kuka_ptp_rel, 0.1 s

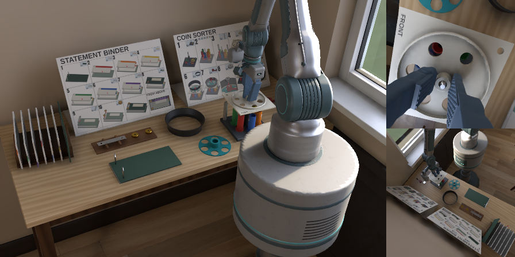R joints 11 34 124 0 22 77, 465 -86 147, 1 0 -100, 100 3 1, 21. Torso joints 248. Base. Camera -826 689 1076, 74 -32 -59, -37 -93 3

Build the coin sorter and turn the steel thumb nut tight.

PTP_REL {A1 -0.02, A2 0.28, A3 0.01, A4 0.00, A5 -0.29, A6 0.02}
GRIP(9.6)
